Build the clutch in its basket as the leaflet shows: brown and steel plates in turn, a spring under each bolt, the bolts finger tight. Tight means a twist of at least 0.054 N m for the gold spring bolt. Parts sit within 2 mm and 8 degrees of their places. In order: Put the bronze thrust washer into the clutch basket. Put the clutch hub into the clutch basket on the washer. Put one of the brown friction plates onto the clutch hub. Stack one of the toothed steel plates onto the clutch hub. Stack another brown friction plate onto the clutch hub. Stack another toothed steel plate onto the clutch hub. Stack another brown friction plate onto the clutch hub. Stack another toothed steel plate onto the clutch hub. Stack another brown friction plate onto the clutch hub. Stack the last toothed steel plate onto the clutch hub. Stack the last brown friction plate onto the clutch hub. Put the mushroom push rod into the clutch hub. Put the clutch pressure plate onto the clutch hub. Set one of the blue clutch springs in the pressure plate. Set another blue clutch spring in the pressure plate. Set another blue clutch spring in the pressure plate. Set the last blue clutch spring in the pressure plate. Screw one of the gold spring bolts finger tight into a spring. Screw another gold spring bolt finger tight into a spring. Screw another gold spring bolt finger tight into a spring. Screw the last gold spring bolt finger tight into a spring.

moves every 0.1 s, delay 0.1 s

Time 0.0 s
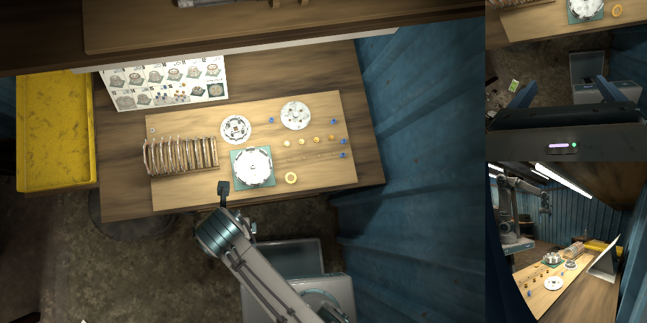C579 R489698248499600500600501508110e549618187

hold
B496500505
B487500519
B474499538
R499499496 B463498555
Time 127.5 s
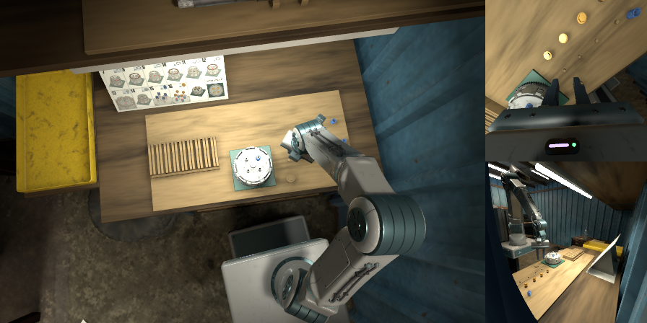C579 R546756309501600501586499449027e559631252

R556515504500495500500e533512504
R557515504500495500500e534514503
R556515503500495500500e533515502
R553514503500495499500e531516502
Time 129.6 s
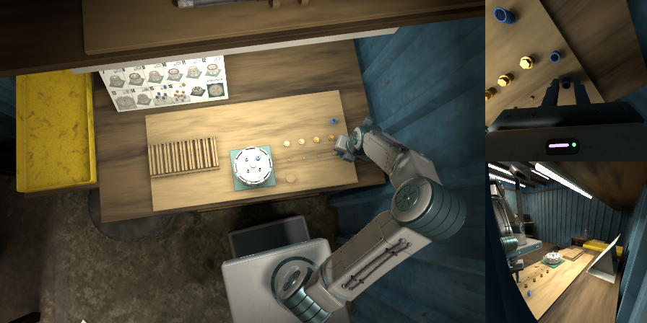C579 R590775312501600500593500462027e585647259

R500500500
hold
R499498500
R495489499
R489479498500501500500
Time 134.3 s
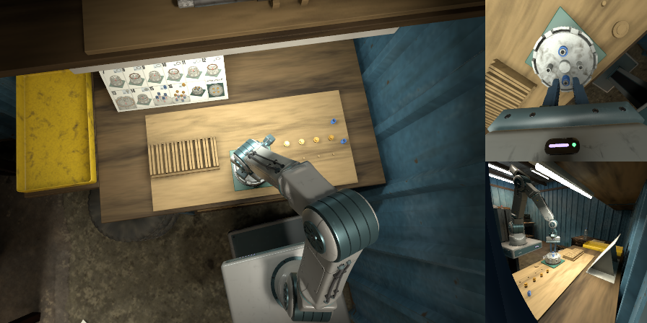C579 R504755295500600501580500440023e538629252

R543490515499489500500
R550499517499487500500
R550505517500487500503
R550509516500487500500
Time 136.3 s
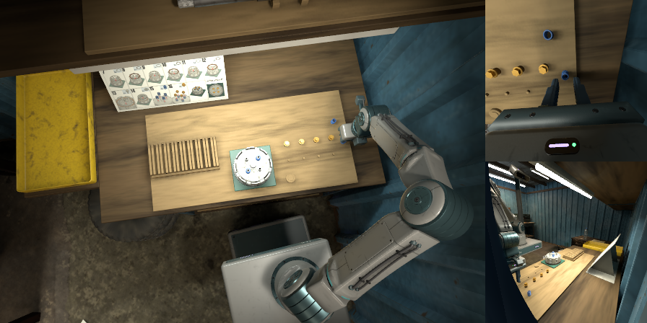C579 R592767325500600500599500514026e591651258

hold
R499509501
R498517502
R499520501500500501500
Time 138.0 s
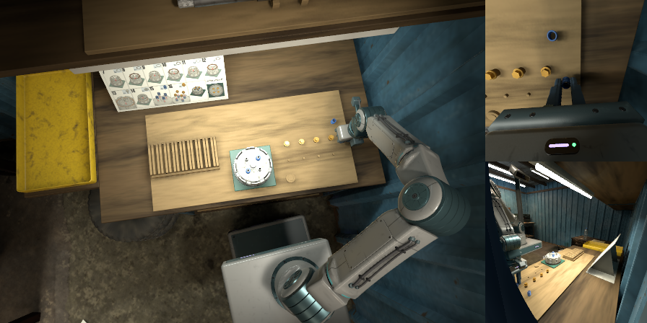C579 R589769325500600500598500518015e591653260

R456473491500488500500e481478489
R452478491500488500500e481481491
R451482490500488500500e480483494
R449484489500488500500e479485495
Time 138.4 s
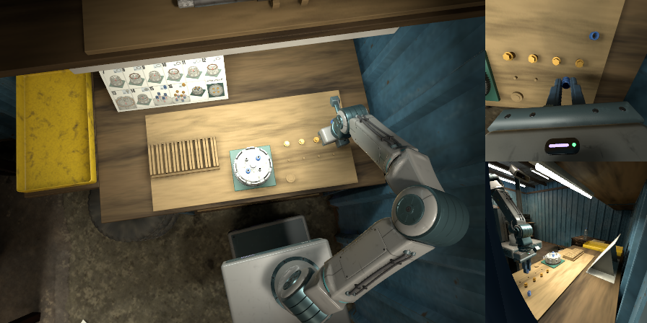C579 R571758321500600501594500534015e584643256

R449487489500488500500
R449489489499488500500
R448490490499487500500
R448491490500487500500
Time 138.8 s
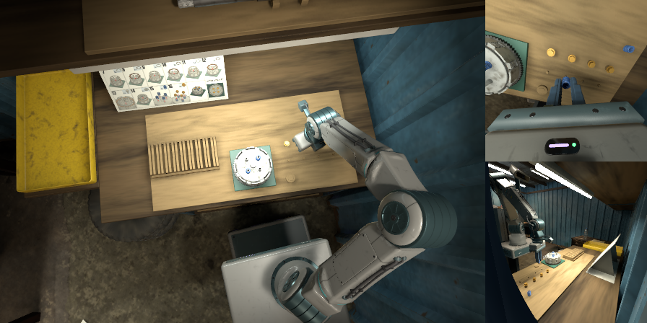C579 R549753316500600500586499550015e574637254

R448492489500488501500
R448493489500488501500e482496503
R448494489500488500500e483499506
R448495489500488500500
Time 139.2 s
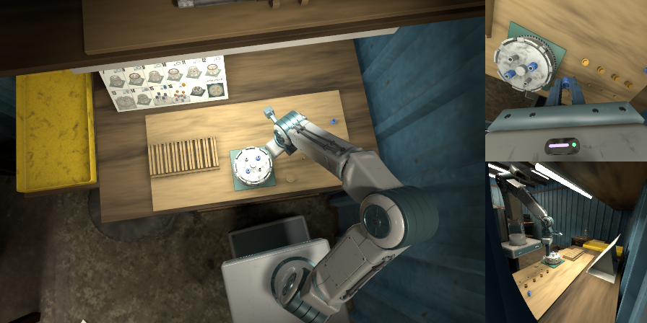C579 R524750311500600501574499567015e563635256

R448497489500488500500
R451500489500489500500
R461502492500491500500
R473502494500493501500
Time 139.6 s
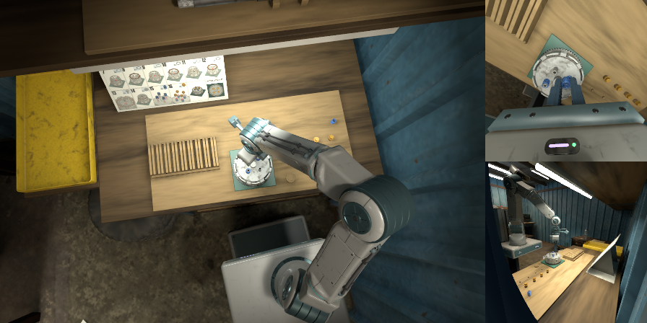C579 R506749306501600501564499577015e556635259

R487501497
R496500499
hold
hold
R503504499499500499500
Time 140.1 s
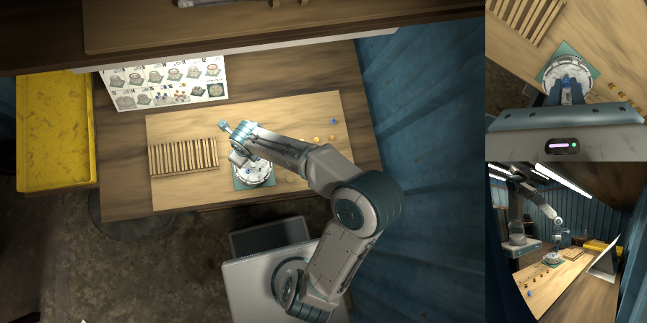C579 R501750305500600501560500580015e553636261

R505508497
R504510497
R502511498
R501512499
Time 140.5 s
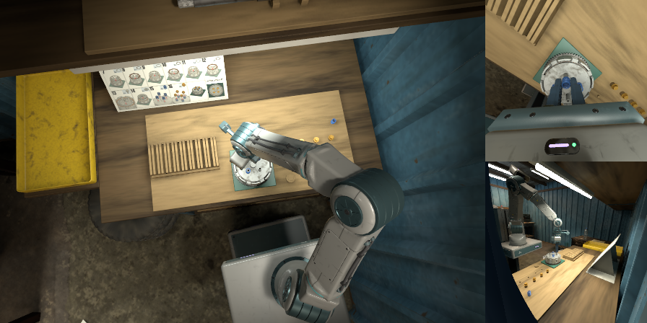C579 R503753304501600500560500580015e553637262

R500513500
R500513500
R500511500
R500507500
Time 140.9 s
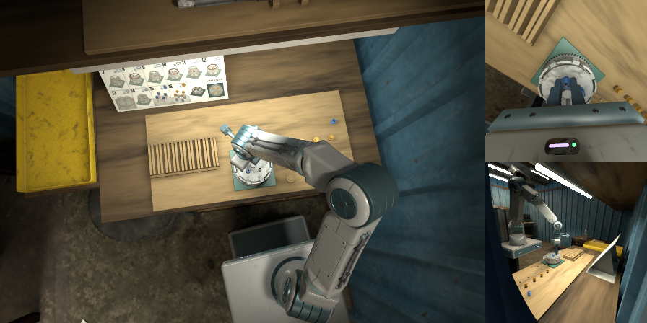C579 R503759304501600500560500580015e552639265

R500502500
hold
hold
R500501500500500500510
R500501500500500500509
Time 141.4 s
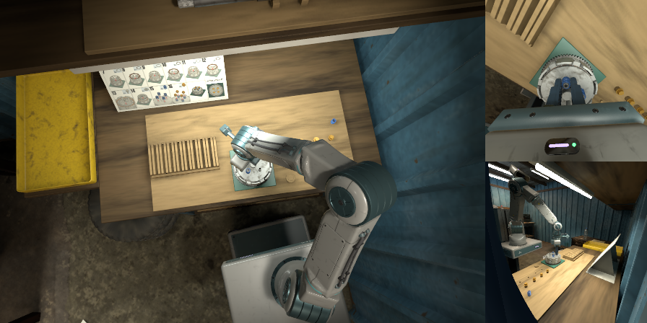C579 R503759304501600500560500580016e552640266

hold
hold
R501492500e505498498
R502480501e507493490
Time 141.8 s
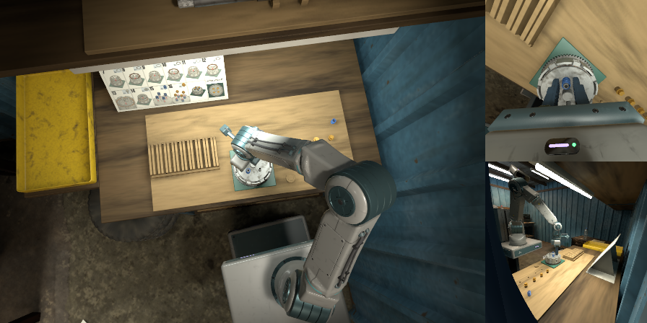C579 R503759304501600500560500580024e552640266

R513476507e512491486
R531483515e520495488
R546493522e526501494
R553502525e528506499
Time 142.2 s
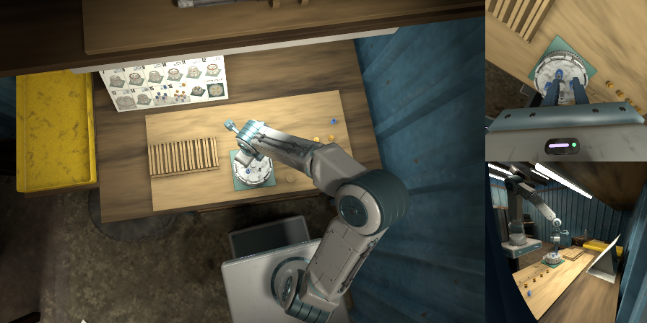C579 R508752307501600500560499580024e557637261

R552507525500500500503e528510502
R552510524e527513504
R552512524e526515505
R552512525e526516506
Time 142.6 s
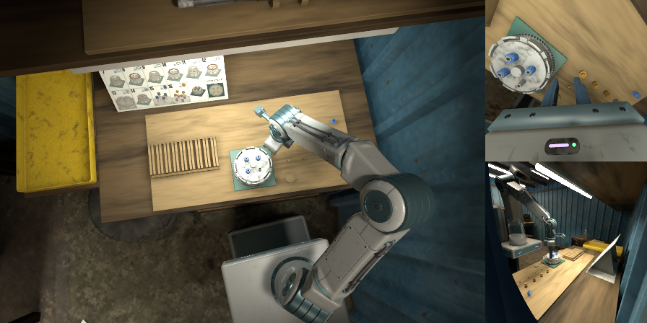C579 R530754318500600500560500580027e569641262

R551513525e525518507
R551513524e525519507
R551514524e524521506
R551514524e524523507
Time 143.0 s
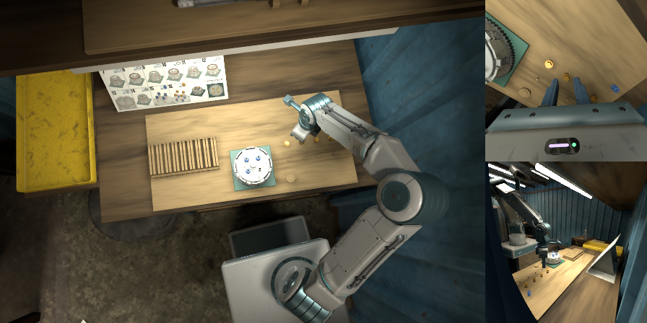C579 R552759328500600499560500580027e580648264

R551514524e523524507
R551513524e521525507
R545511521e517523506
R534508516e513518505
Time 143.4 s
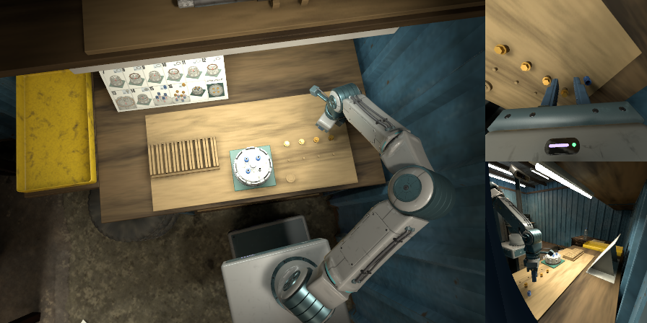C579 R574765339500600499560500580027e590659267

R521504510e507510503
Re503504501
hold
hold
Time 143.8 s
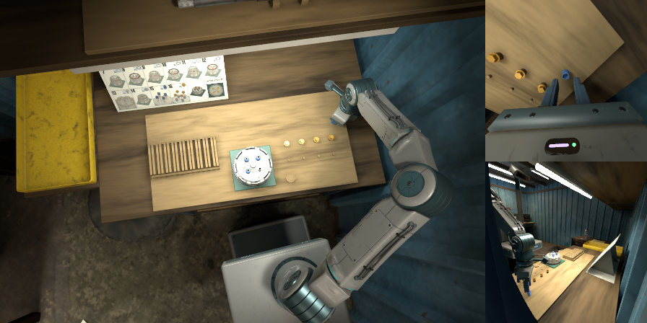C579 R584767344500600500560500580027e594664269

R500500500
R500505501
R498513501
R498518502
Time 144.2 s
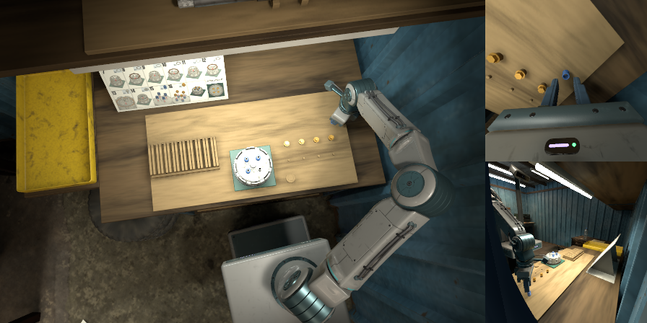C579 R583767344500600500560500580027e594665269

R499518501
R500513500
hold
hold
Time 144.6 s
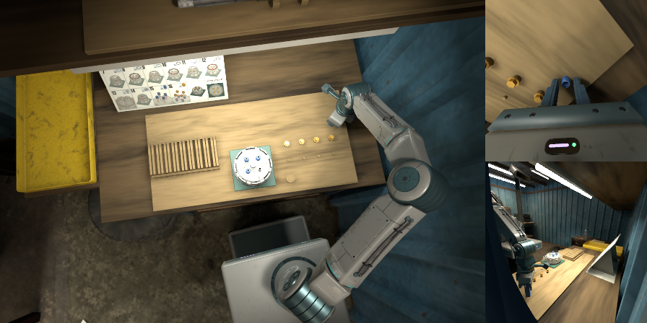C579 R583775344500600500560500580027e594668272

R500500500501500500485
R500500500
R500500500500500500500
hold
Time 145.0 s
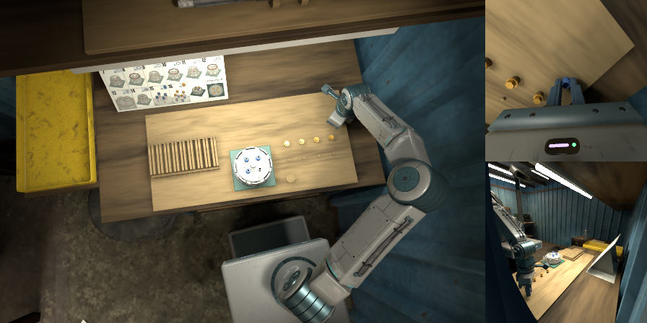C579 R583775344500600501560499580015e594668272

R499498500
R496489497500500500497
R491479493
R479473486
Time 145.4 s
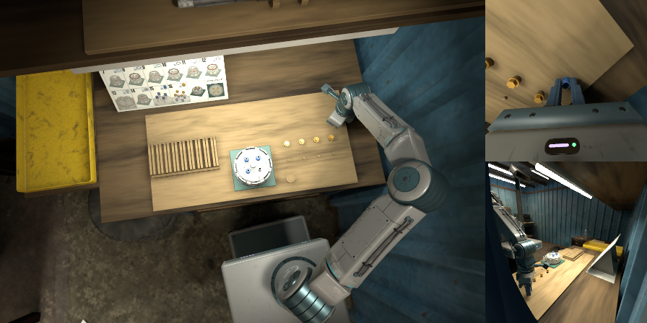C579 R582773344500600500560499580015e594667271

R467473479e488471485
R459477474
R457480471
R456483471
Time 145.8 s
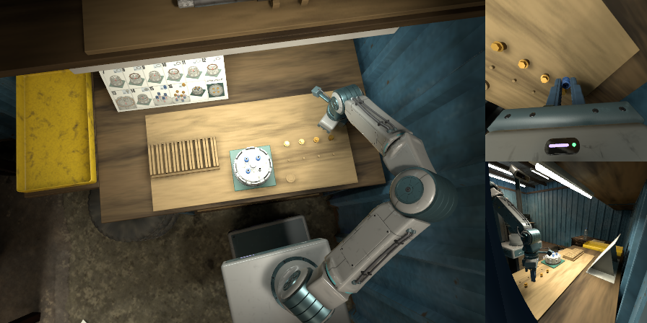C579 R570763336501600501560499580015e589655265

R456484471
R455486471
R455487471e480480488
R455488470
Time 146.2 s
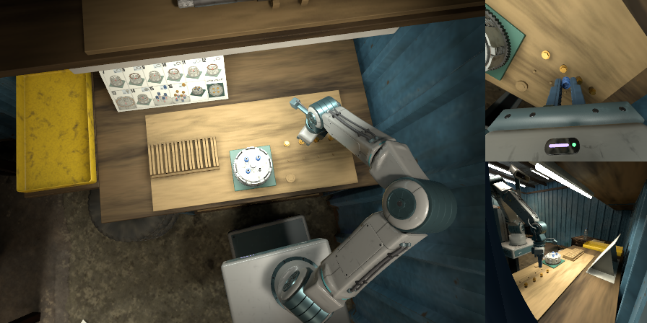C579 R552756323501600501560499580015e579643260

R455488470
R454490470
R455491470
R456493471
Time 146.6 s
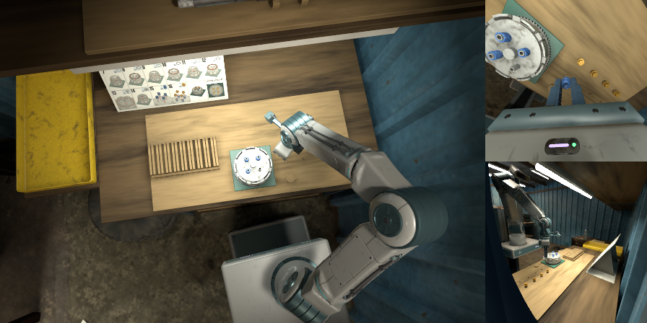C579 R533751310501600501560499580015e568636255

R457495472e480491495
R465499477
R476501484
R488501492
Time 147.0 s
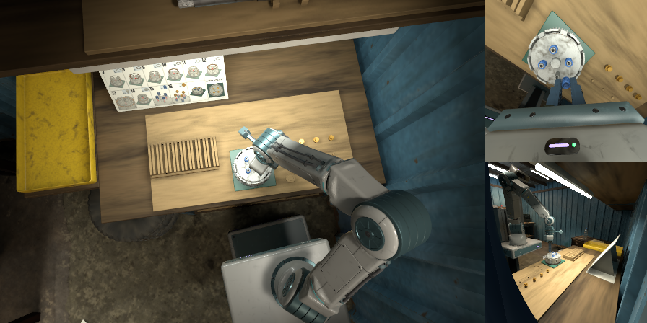C579 R515749299501600501560499580015e559631252

hold
hold
hold
R503504499
